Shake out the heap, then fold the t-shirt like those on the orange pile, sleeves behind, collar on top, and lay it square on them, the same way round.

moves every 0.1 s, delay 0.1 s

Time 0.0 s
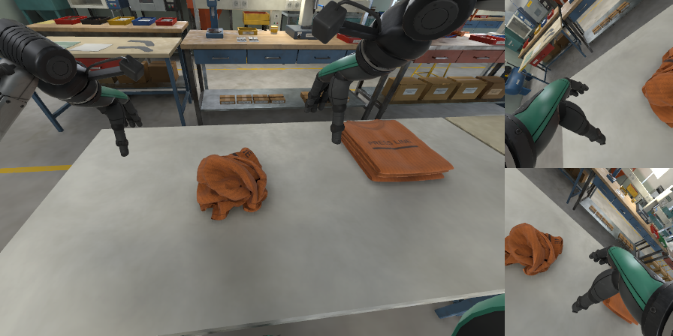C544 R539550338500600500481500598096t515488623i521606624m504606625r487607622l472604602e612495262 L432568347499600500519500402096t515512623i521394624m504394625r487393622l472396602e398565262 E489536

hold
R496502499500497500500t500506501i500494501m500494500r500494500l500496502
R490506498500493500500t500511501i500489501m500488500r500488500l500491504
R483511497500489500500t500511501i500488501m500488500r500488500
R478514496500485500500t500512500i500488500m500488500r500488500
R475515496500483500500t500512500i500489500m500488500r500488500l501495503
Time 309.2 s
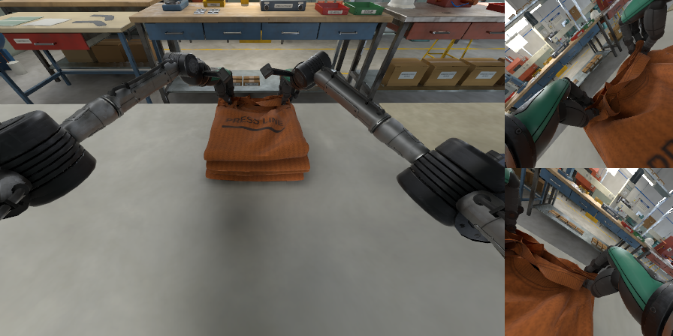C548 R529584406492595530498470595003t511535624i522551626m504554628r487546621l472549610e571555293 L481584406515596525458529414000t523463624i522446627m504451625r489457619l472451609e433545295 E500536

L500501501
hold
hold
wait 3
R500497498 L500496498
R500492494 L500492495e488494498
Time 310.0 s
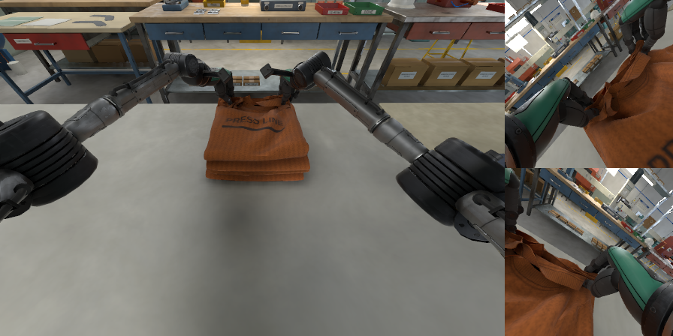C548 R529583406493595530498470595003t511535624i522551626m504554628r487546621l472549610e571555292 L481583406515596525458529414000t523463624i522446627m504451625r489457619l472451609e432545295 E500536

R500487491501500500500 L500487491501500501500
R500485488 L499485488
R500483487501500501500 L499482486501500500500
R500483487e513496497 L500483486
R500484486501500500500 L500484486501501500500
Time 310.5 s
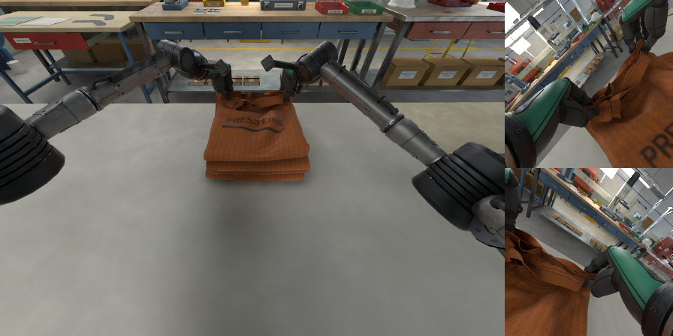C548 R529576400492595531499469595003t511535624i522551626m504554628r487546621l472549610e578555290 L481575400515595527458530414000t523463624i522447627m504451625r489457619l472451609e422541293 E500536

R500484486 L500484486
R500484486 L500484486
R500483487 L500483486
R500484486500500500500 L500484486500500500500
R500484486 L500485486
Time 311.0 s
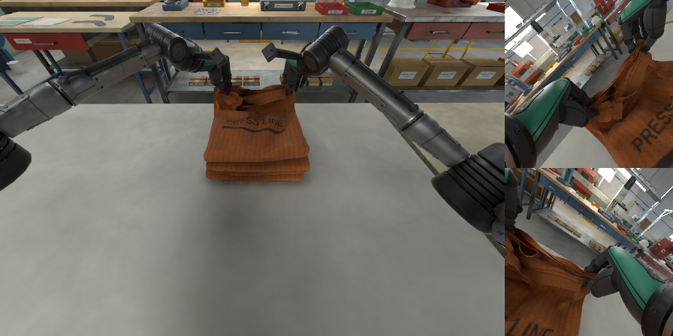C548 R528567393492594532499467595003t511535624i522551626m504554628r487546621l472549610e583554289 L480567393515595528458531415000t523463624i522447627m504451625r489457619l472451609e415539290 E500536

R500485486 L500484486
R501484486500500500500 L500484486500500500500
R500484486 L500484485
R500484486 L500485485
R500485485500500500500 L500484486
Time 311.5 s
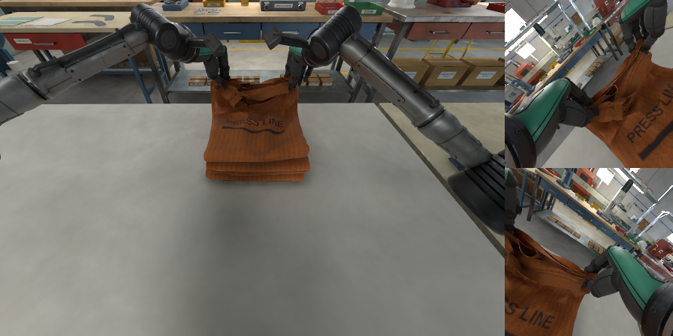C548 R528560385492594533499467594003t511535624i522551626m504554628r487546621l472549610e587553287 L481559385515595528458532415000t523463624i522447627m504451625r489457619l472451609e409536287 E500536

R501485485 L500484486500500500500e491491495
R501485486e508494498 L500485486
R501484486500500500500 L500486485
R500484485 L500484485500501500500
R501485485 L499485486
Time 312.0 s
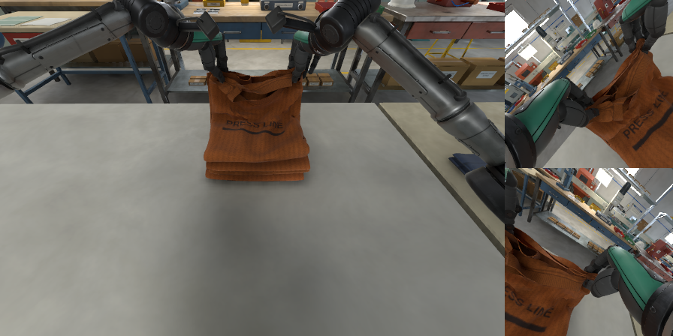C548 R529551378492594533499467594003t511535624i522551626m504554628r487546621l472549610e591550286 L480551378515595529458532415000t523463624i522447627m504451625r489457619l472451609e405532285 E500536

R501485485500501500500 L499485486
R501485486 L499485486
R501485485 L499485486
R501485485 L499485486500501500500
R501485485 L499485486
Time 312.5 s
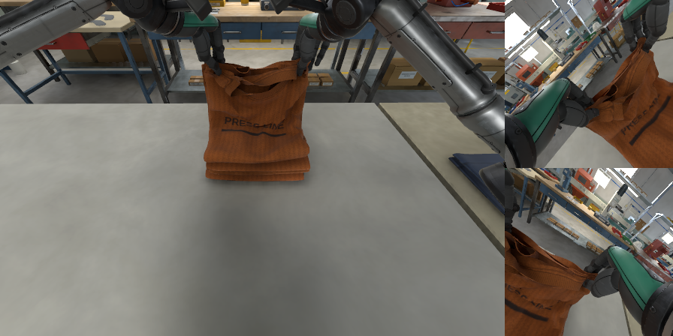C548 R529544370492594533500466594003t511535624i522551626m504554628r487546621l472549610e593548285 L480544370515595529457532416000t523463624i522447627m504451625r489457619l472451609e401530282 E500536

R500485485 L500485485
R500485485 L499486485
R501486485500501500500 L499485486
R501486485 L500485486
R501485485 L500485486500501500500
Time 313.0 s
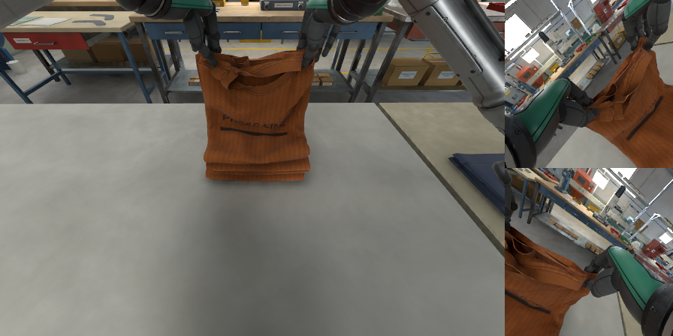C548 R529536362492594534501466594003t511535624i522551626m504554628r487546621l472549610e595546285 L480536363515595529457533416000t523463624i522447627m504451625r489457619l472451609e399528280 E500536

R501485485 L500486485
R500485485e503490500 L499485485e497491494
R500485485 L500485486
R500485484500501499500 L500485486
R501485485 L500485485500501501500
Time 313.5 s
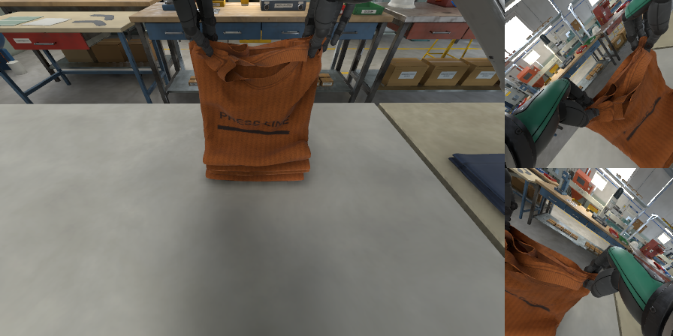C548 R530529354493594534501466594003t511535624i522551626m504554628r487546621l472549610e596542285 L480529355516595529456533416000t523463624i522447627m504451625r489457619l472451609e397524277 E500536

R500486485 L499485485
R500486485 L500486485499501500500
R500486484 L500486486
R500486484 L501486485
R500487483499501500500 L501487484
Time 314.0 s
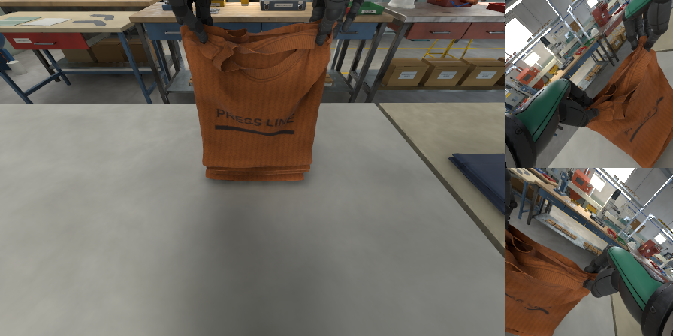C548 R530522346493594534501466594002t511535624i522551626m504554628r487546621l472549610e596538285 L480521348516595528455532416000t523463624i522447627m504451625r489457619l472451609e395521276 E500536

R500487483 L500488483500501500500
R500488483 L499488483
R500489482e505487497 L499489483
R500490482e509483494 L500490483
R500492485500501500500e509485494 L501492485
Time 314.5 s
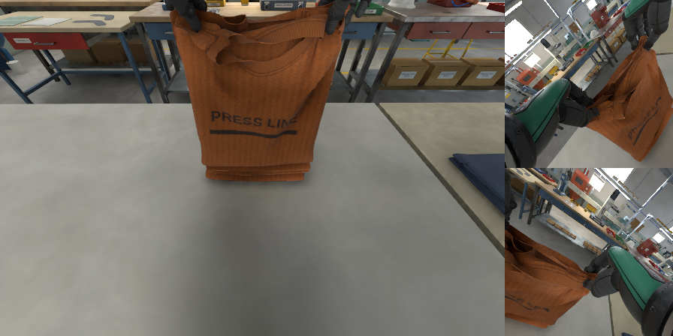C548 R530516337493594533502467594002t511535624i522551626m504554628r487546621l472549610e597532284 L480516339516595528455532417000t523463624i522447627m504451625r489457619l472451609e394519273 E500536

R500495488e505490496 L500495489
Re503496498
L500499499
R500500500 L500500500500501500500
hold
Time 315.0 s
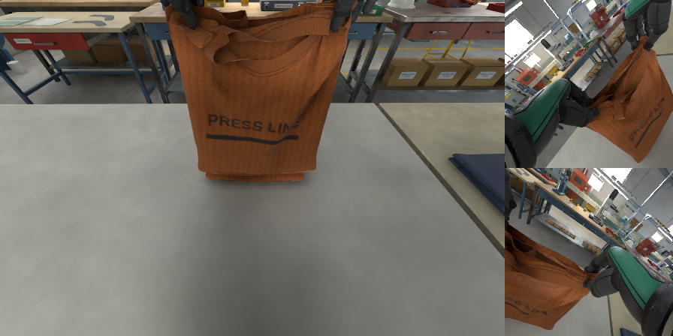C548 R529515334494594533503467594002t511535624i522551626m504554628r487546621l472549610e599530283 L480515336516595528454532417000t523463624i522447627m504451625r489457619l472451609e393519272 E500536

hold
hold
hold
hold
hold
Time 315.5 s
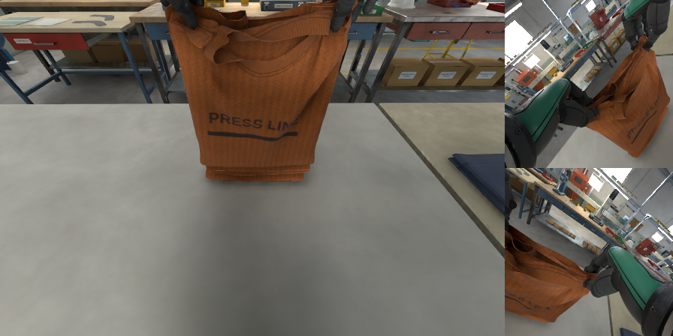C548 R529515334494594533503467594002t511535624i522551626m504554628r487546621l472549610e599530283 L480515336516595528454532417000t523463624i522447627m504451625r489457619l472451609e393519272 E500536

hold
hold
hold
hold
hold
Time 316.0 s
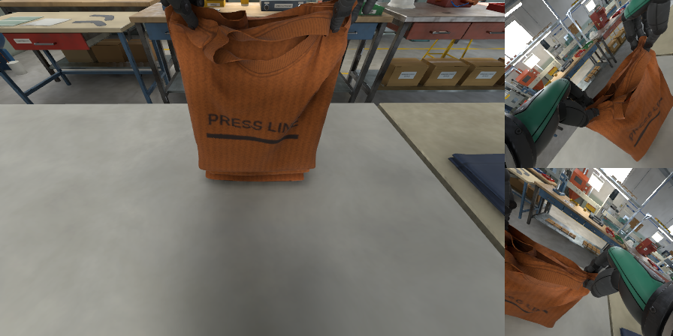C548 R529515334494594533503467594002t511535624i522551626m504554628r487546621l472549610e599530283 L480515336516595528454532417000t523463624i522447627m504451625r489457619l472451609e393519272 E500536

hold
hold
hold
hold
R500502500 L501502500
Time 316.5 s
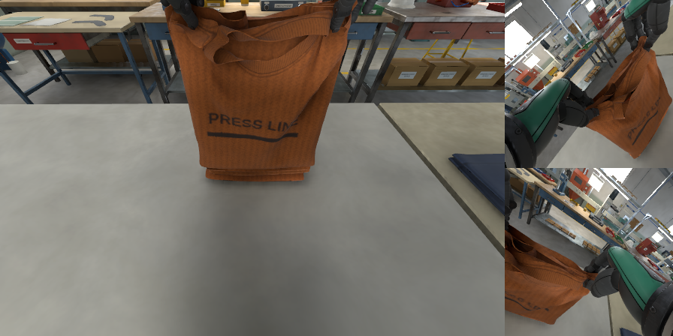C548 R529515334494594533503467594002t511535624i522551626m504554628r487546621l472549610e599530283 L480515336516595528454532417000t523463624i522447627m504451625r489457619l472451609e393519272 E500536

R501506500e505499496 L501506500
R501510501500499500500e509498493 L501510501
R501511502e509500493 L501512503
R501511505e505503496 L501511505
R500510508e503504498 L500510508
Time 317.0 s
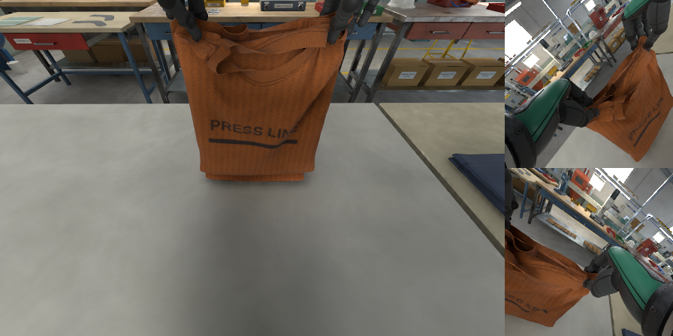C548 R530520336493594533502467594002t511535624i522551626m504554628r487546621l472549610e602530281 L480520338516595528454532417000t523463624i522447627m504451625r489457619l472451609e392521272 E500536

R500509509 L499510510500499500500
R500508510 L500508510
R500508511 L500507510
R500507511 L500507511e501500501
R499507511 L500507512
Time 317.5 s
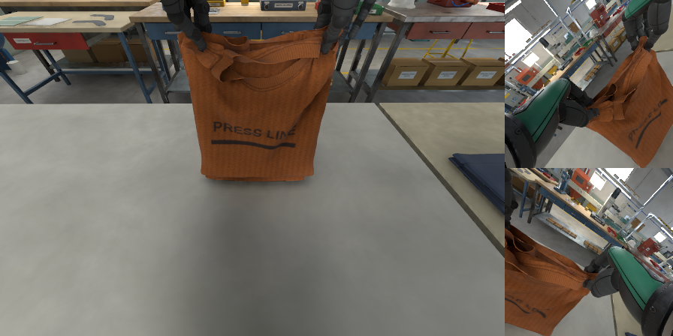C548 R530525341493594533502467594002t511535624i522551626m504554628r487546621l472549610e602533281 L480525343516595528455532417000t523463624i522447627m504451625r489457619l472451609e393523274 E500536

R499507511 L500506511
R500508511 L500509511
R500507511 L500508511
R500508510 L500507510
R500508510 L500508510
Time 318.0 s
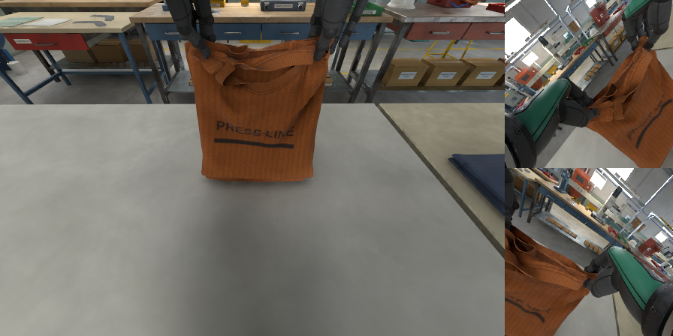C548 R530529347493594533502467594002t511535624i522551626m504554628r487546621l472549610e602535281 L480529349516595528454532417000t523463624i522447627m504451625r489457619l472451609e394524275 E500536

R500508510 L500508510
R500508510 L500508510
R500509510 L500509510
R500509510e497509502 L499509510
R500508509 L500509510
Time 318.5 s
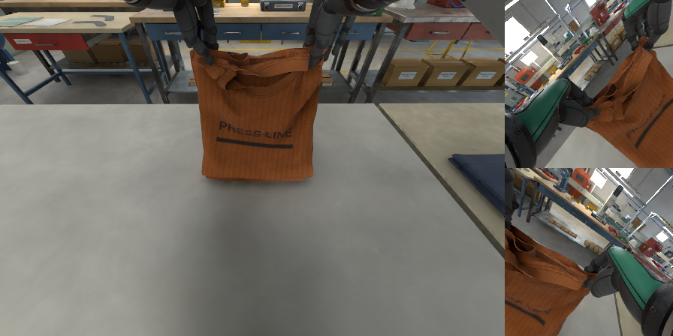C548 R530534353494594533502467594002t511535624i522551626m504554628r487546621l472549610e601538282 L480534355516595528455532417000t523463624i522447627m504451625r489457619l472451609e396527277 E500536

R500508510 L500508510
R500509510 L500508509
R500509509 L500509509
R500508509 L500509510
R500509510 L500509510
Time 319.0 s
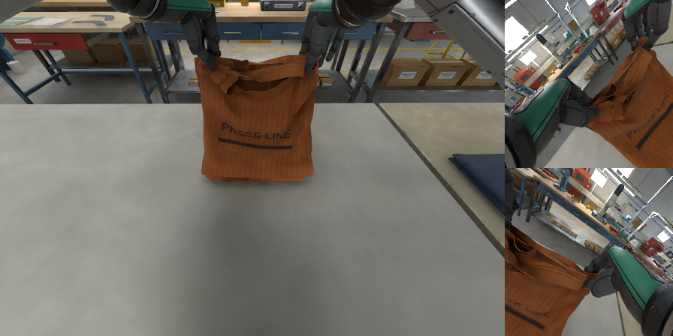C548 R530539358494594533502467594002t511535624i522551626m504554628r487546621l472549610e600541282 L480539360516595528454532417000t523463624i522447627m504451625r489457619l472451609e397529279 E500536

R500509510 L500509509
R500509510 L500509509
R500509509 L500509510
R499509509 L500509510
R500509510 L500509510e502500502
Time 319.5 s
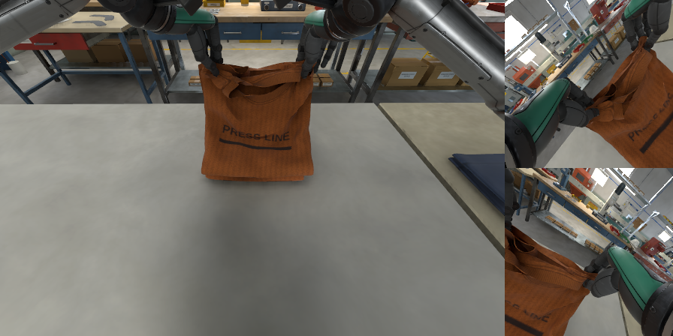C548 R530544364494594533502467594002t511535624i522551626m504554628r487546621l472549610e598543283 L480544366516595528454532417000t523463624i522447627m504451625r489457619l472451609e399531280 E500536

R500509510 L500509509
R500509509 L500508509
R500508508 L500508509
R500505505
L500502501
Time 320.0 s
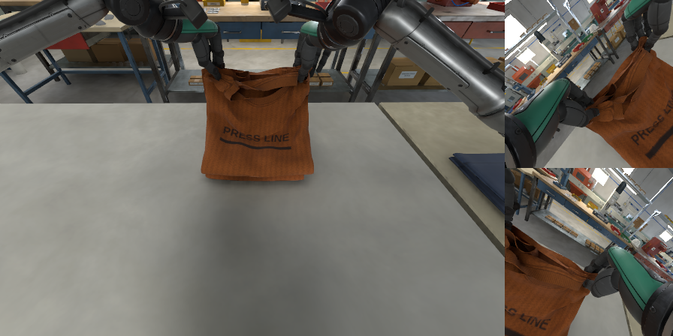C548 R530548368494594533502467594002t511535624i522551626m504554628r487546621l472549610e597545283 L480548370516595528454532417000t523463624i522446627m504451625r489457619l472451609e401531281 E500536

hold
hold
hold
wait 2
R500503504 L499503504
R499508508 L499507509500501500500
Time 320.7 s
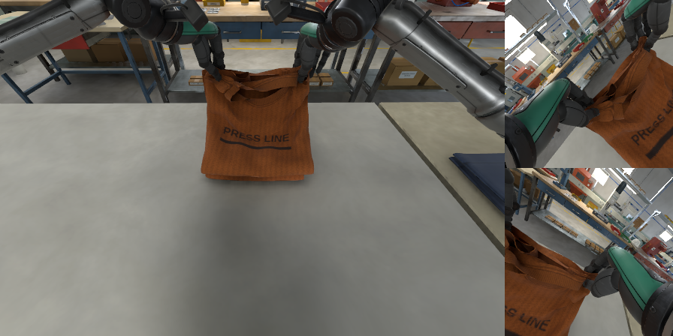C548 R530548369494594533502467594002t511535624i522551626m504554628r487546621l472549610e597545284 L480548371516595528454532417000t523463624i522446627m504451625r489457619l472451609e401532282 E500536

R499510510500501500500 L500510511
R500510510 L501510510
R500509510 L501509509500500499500
R500508509 L500509509
R500509509e498500501 L500509509
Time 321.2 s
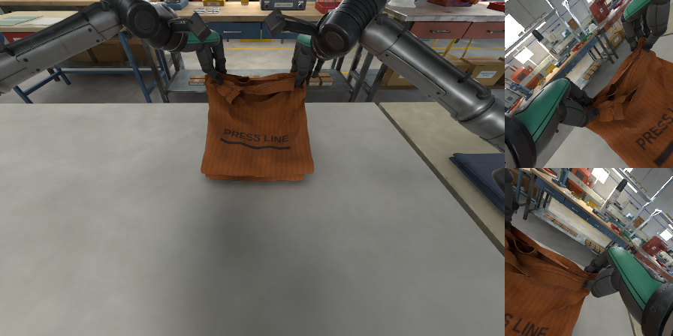C548 R530554374494594533503467594002t511535624i522551626m504554628r487546621l472549610e595547285 L480554376517595527454532417000t523463624i522446627m504451625r489457619l472451609e403534284 E500536

R500510509 L500509509
R500509509 L500509509499500500500
R499509510 L500510510
R499509510500500501500 L500509510
R500510509 L500509509
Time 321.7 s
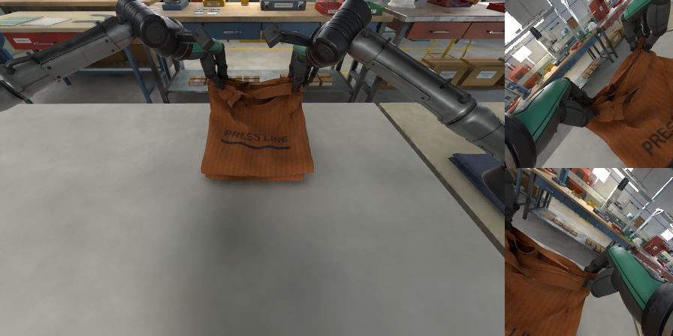C548 R529559379494594533503467594002t511535624i522551626m504554628r487546621l472549610e593548285 L480559381517595526454531417000t523463624i522447627m504451625r489457619l472451609e406536286 E500536

R501509509500500500500 L500509509
R500509509 L501510509
R500509509500500500500 L500510509
R500510509499500500500 L499510509
R500510509 L500509509499500500500
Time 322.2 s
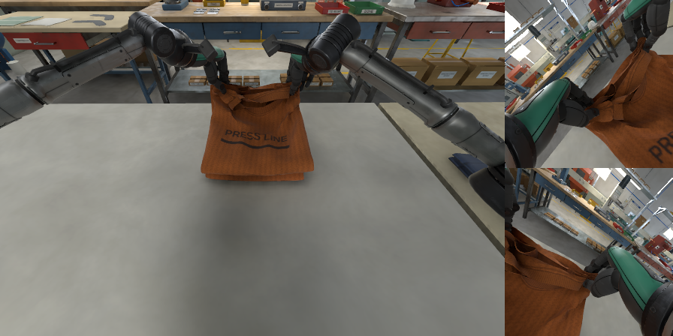C548 R530564384494595532503468595002t511535624i522551626m504554628r487546621l472549610e590550286 L480565386517595526454531417000t523463624i522447627m504451625r489457619l472451609e410538288 E500536

R499510509 L501509509
R500510509 L500509509
R500510509499500500500 L500510509499499500500
R500509509 L500510509
R499509509 L500510508
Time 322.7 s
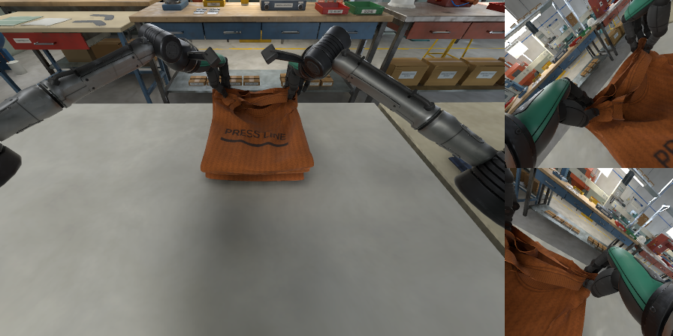C548 R529570389494595531502470595003t511535624i522551626m504554628r487546621l472549610e587551288 L480570391516596524454529416000t523463624i522446627m504451625r489457619l472451609e414540290 E500536

R500510508499500500500 L500510508499500500500
R500510508 L500510509
R500510509 L500510509499500500500
R500511509499501500500 L500511508
R500510508 L500511508499500500500
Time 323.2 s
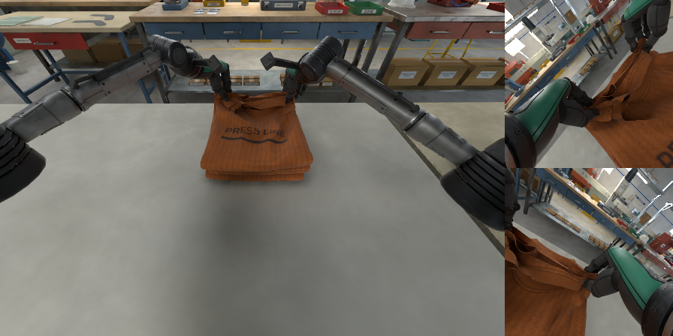C548 R529576394494596529503471596003t511535624i522551626m504554628r487546621l472549610e583552289 L480576396516596523454528415000t523463624i522446627m504451625r489457619l472451609e419542292 E500536

R500510508 L500511508
R500511508499500501500 L500510508
R500511507 L501510508499500500500
R500508506 L500508506
R500506504 L500506504
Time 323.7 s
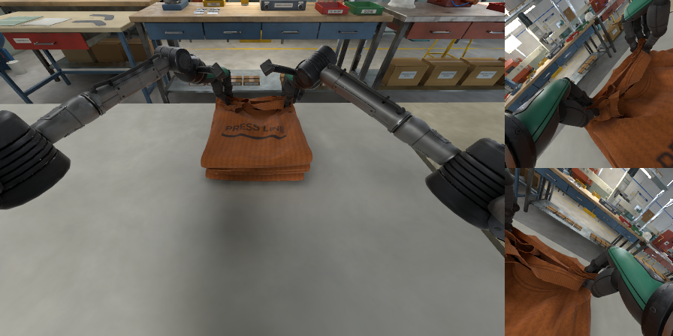C548 R530581398493596527503473596003t511535624i522551626m504554628r487546621l472549610e579553290 L480581400516596521454526415000t523463624i522446627m504451625r489457619l472451609e425544294 E500536

R500503502 L500503502
hold
L500500500
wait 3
R500501500
hold
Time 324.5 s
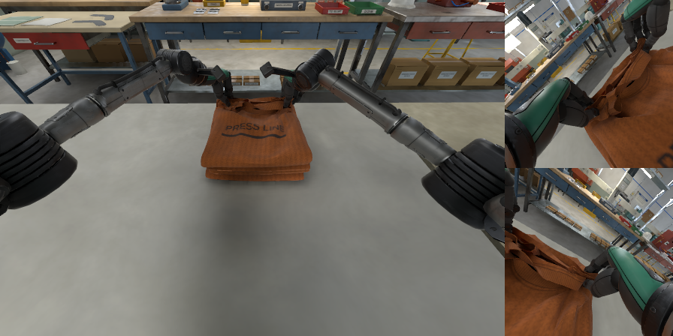C548 R530582399493596527503473596003t511535624i522551626m504554628r487546621l472549610e579553291 L480582401516596521454526415000t523463624i522446627m504451625r489457619l472451609e426545294 E500536

hold
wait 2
R500500502t509541479i496477488m501485491r501499499l500502500 L501500501t499461478i496527487m501509495r499497501l500497500
R501499503t506520492i498495496m500500496r499512501l498512501 L502499502t495482492i499508496m500494499r498484503l498489502
R501499504t504492500i500519501m499515498r498526501l499524501e499495501 L503499503t493509500i499485500m499478501r498474503l499477501
R500499504501499499500t504482501i500525500m498518499r500527501l500522500 L502499503501500500500t492520500i499479499m498474500r499474502l500476500
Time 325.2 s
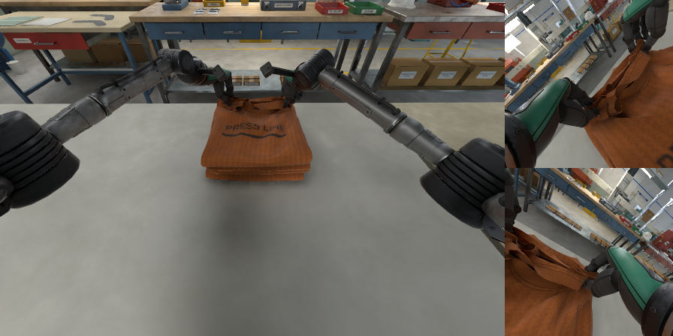C548 R530582400493596527503473596007t511536623i521557626m505561627r486557622l470560611e578553291 L481582401516596521454526415005t521463624i522443627m505443625r487443621l470440611e428544294 E500536

R501498503t504477501i499524498m498516497r501522499l502518499 L502498502t492524500i499478498m499477499r501484500
R500498502501500500500i499514498m499512498 L502499502501500501500t496518500m500489499r501489500l501491499
R500498503t500494500i499504499m499505499r501503499l501506499 L503498502t499507500i500495499m500497500l501495499
R500499503501500500500t500500501i500499501 L503499502501500500500t500502500m500501501
R501499503t500502500i500498501r500499501 L502499502i500502500
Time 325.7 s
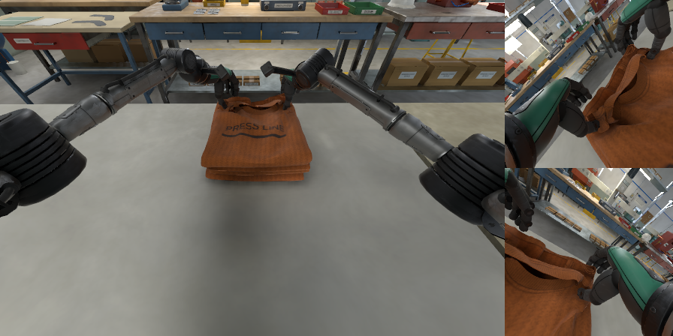C548 R530582401493596529502471596048t515515624i521578625m504577625r488578621l472579609e577552291 L482581403516596523454528416048t514485624i521422625m504422625r488423622l472421609e430544295 E500536

R501499503501500500500 L502499502501500500500
R500498503501500500500i500499500 L502498502502500500500t501500501
R500498503 L503499502t501499501
R501498503501500500500 L503499502
R501499503 L503499503501500500500t500498500
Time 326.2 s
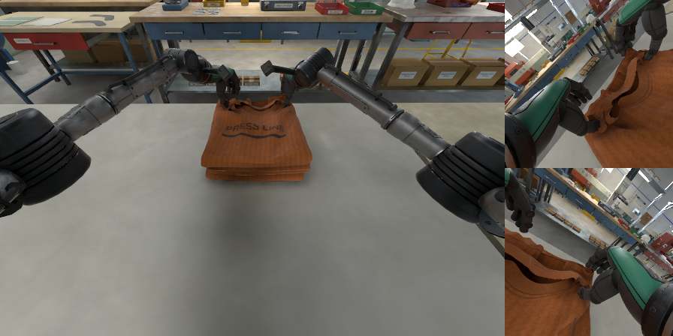C548 R530581403493595530502470595045t515517624i521577626m504577625r487577622l473579609e576551292 L483581404516596524454529416046t515484625i521423625m504423625r488423622l472421609e432544295 E500536

R501499503501500500500 L502498503
R500498503 L502498502501500500500
R500498505502500499500 L501498503502500500500
R500499506503500499500 L500499504503500500500
R500499507503500500500 L500500504503500500500
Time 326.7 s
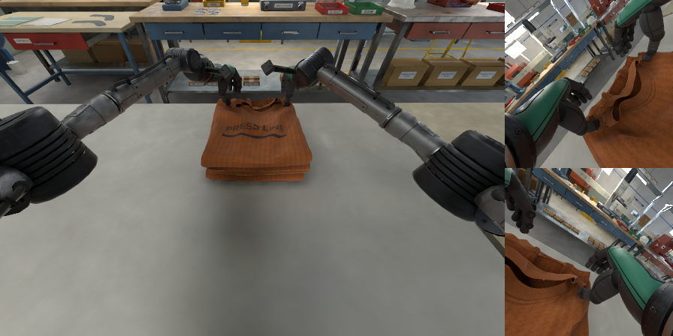C548 R531581406494594533502467594045t515517624i521577626m504577625r487577622l473579609e575551292 L484581406516595527454532417045t515483625i521423625m504423625r488423622l472421609e433544295 E500536

R500499508503500500500 L500500503503500500500
R500499508504500500500 L499499503503500500500
R500499507504500500500 L499499504503500500500
R499499507503500500500 L499499504503500499500
R500499508503500500500 L500499504504500499500
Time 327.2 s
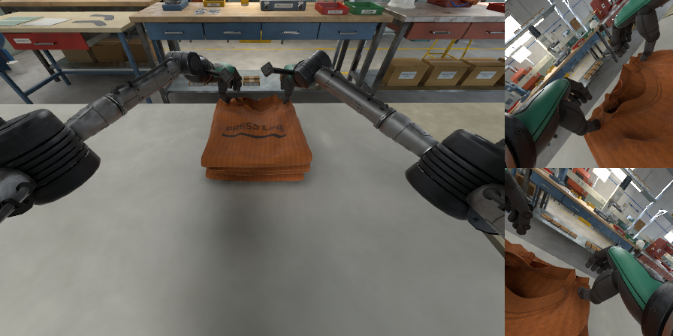C548 R531580410494592538502462593045t515517624i521577626m504577625r487577622l473579609e572551293 L484580408516593532454536419045t515483625i521423625m504423625r488423622l472421609e434545295 E500536

R500499508504500500500 L500499504504500500500
R500499507504500500500 L500500504503500500500
R500499507503500500500 L500499504503500500500
R500498507503500500500 L500498503503500500500
R500493504 L500493500e495495500
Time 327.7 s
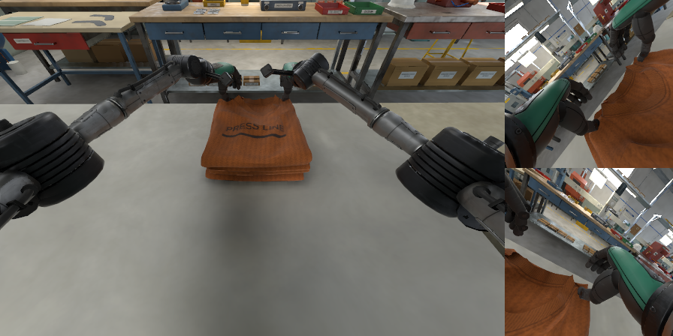C548 R531580415494590543502457590045t515517624i521577626m504577625r487577622l473579609e568551294 L484580411516591538454541421045t515483625i521423625m504423625r488423622l472421609e434546295 E500536

R499487500 L500487497e492491500
R500483497 L499483495
R500483496 L500483493
R501485493 L500485492
R500486490 L500487491
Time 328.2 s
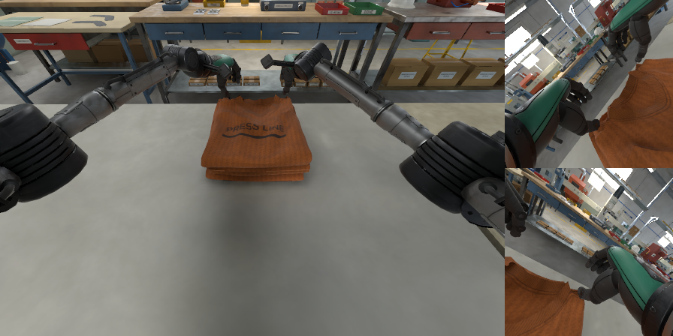C548 R531573413494590544502456590045t515517624i521577626m504577625r487577622l473579609e571549294 L484573408516591539454542422045t515483625i521423625m504423625r488423622l472421609e429542295 E500536

R500488488 L500489490500500500500
R501490486 L500489490
R501491485 L500489491
R500491485e515498496 L500490491
R500491486500500500500 L500491490
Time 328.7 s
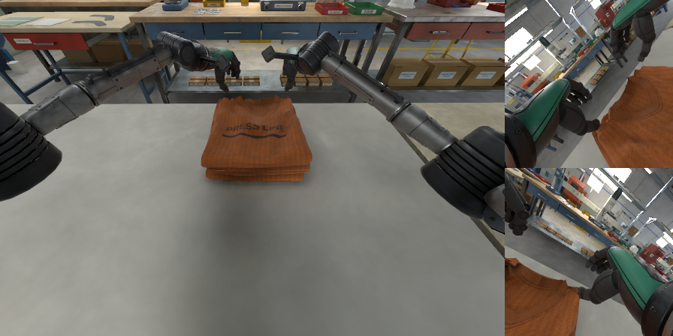C548 R531567406494590544502456590045t515517624i521577626m504577625r487577622l473579609e579549292 L484567403516591539454542422045t515483625i521423625m504423625r488423622l472421609e423540293 E500536

R500491486 L500492491
R500495491 L500495494
hold
R500500500
hold
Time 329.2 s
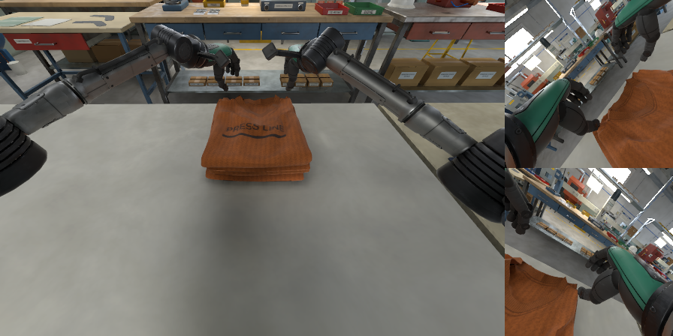C548 R531565403494590544502456590045t515517624i521577626m504577625r487577622l473579609e582549290 L484565401517591539454542422045t515483625i521423625m504423625r488423622l472421609e420540292 E500536

hold
hold
R499499499 L500499499
R499499499 L500498500
L500498500
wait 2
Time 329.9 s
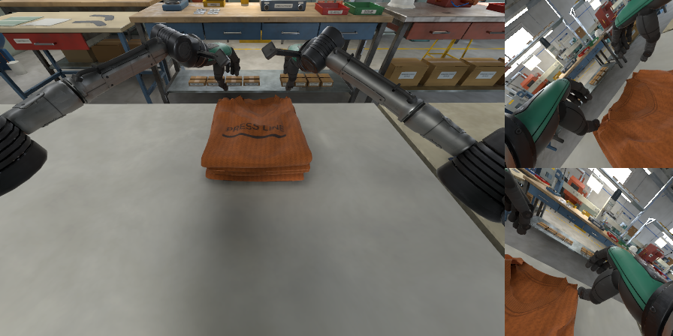C548 R530565402494590544502456590045t515517624i521577626m504577625r487577622l473579609e582549290 L484565401517591538454542422045t515483625i521423625m504423625r488423622l472421609e420539292 E500536

hold
Lt505498500i500496501
Lt530483498i501479499m500489502r500495500l500499500
Lt550461485i503458491m500466501r498476500l497491499
Lt548441468i505443475m500443491r497456493l492475492
Lt520434456i505455474m500444482r496445480l491469486
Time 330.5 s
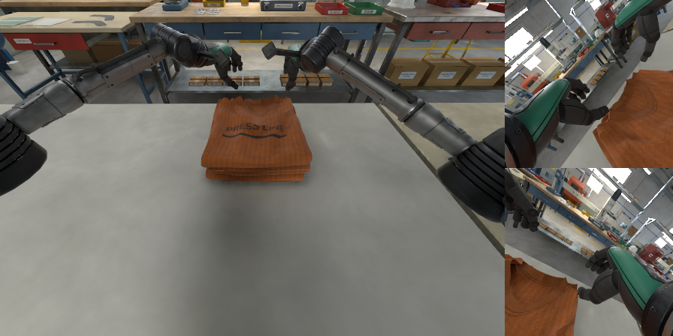C548 R530565402494590544502456590045t515517624i521577626m504577625r487577622l473579609e582549291 L484565401517591538454542421049t564450613i524382617m504389627r486400622l469411608e420539292 E500536

Lt489445461i503478484m500464481r497458477l492469481
Lt488471478i501492492m501484488r498480487l495482486
Lt494491492i500501500
Lt502501500i499516510m500508505r500505504l499499499
Lt503503502i497541514m500532513r502521511l502509506
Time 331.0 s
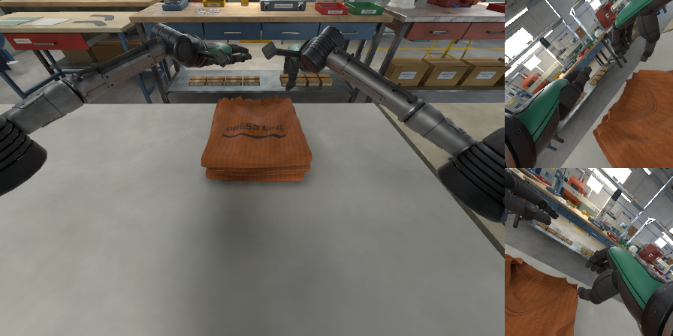C548 R530565402494590544502456590045t515517624i521577626m504577625r487577622l473579609e582549291 L484565401517591538454542422025t561399575i526363603m505354609r483361604l461381589e420539292 E500536

Lt503505504i497549506m500552507r503543510l505528511
Lt503504503i498541495m500549498r503551500l506543504
Li499521493r502540492l505539495
hold
Lt500501501i500503498m500505497
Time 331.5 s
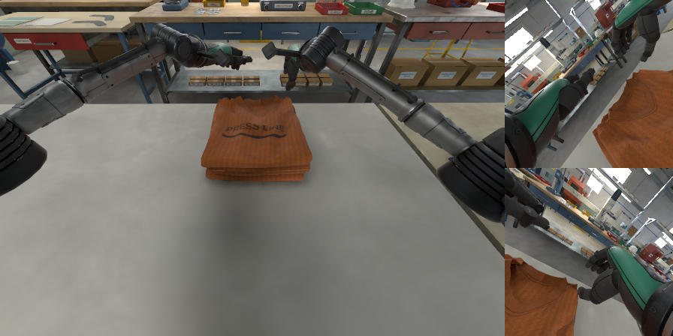C548 R530565402494590544502456590045t515517624i521577626m504577625r487577622l473579609e582549291 L484565401517591538454542422000t565404579i523418606m504413614r486421606l467429593e420539292 E500536

hold
Rt504502501i500504500m500501501
Rt528515499i501519499m500510502r500505500l500501500
Rt548537487i503540492m500533502r498524500l497509499
Rt549557469i505557475m500562487r497543493l492525492
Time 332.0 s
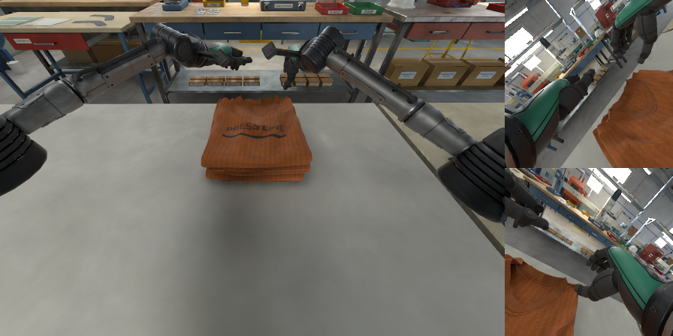C548 R530565402494590544502456590048t542530623i522596625m504589628r487585623l472582609e582549291 L484565401517591538454542422000t564405580i523419605m504416612r487422605l468431592e420539292 E500536

Rt522566456i504543477m501562476r496555480l490531486
Rt495555460r497542478l491530481
Rt485532477i501508492r498520487
Rt494510492i501501499
Rt496501501i499484509m500491507r500495504l500501499
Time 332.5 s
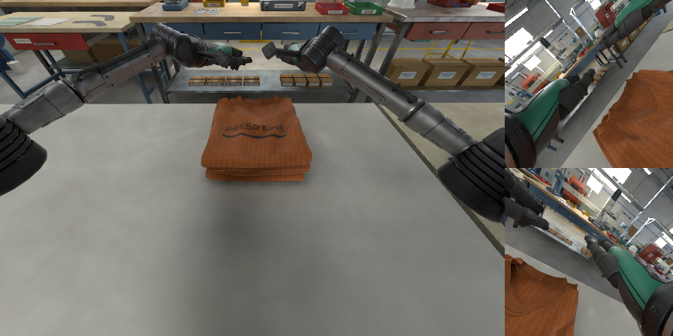C548 R530565402494590544502456590029t560601575i526640600m505651604r483640603l461619589e582549291 L484565401517591538454542422000t564405580i523419605m504416612r487422605l468431592e420539292 E500536

Rt502497502i498460513m500467516r502479511l502491506
Rt502496504i497449505m500448511r503457510l505472511
Rt505496502i498459495m500448501r503449500l506458504
Ri499480493r502461492l505462496
Ri500493496m500487496l503477492
